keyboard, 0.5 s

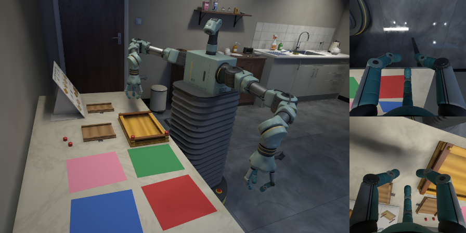R -224 573 1477, 0 100 0, 14 0 -99, 42, tips 0 -29 147, 25 15 146, -25 14 147. L 366 593 701, 0 100 0, 80 0 -60, 33, tips 0 25 147, 21 -13 146, -21 -12 146. Base. Camera 693, 4 43 90, 100 -9 0

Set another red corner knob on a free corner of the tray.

R> x1 B 8 33 -16.0
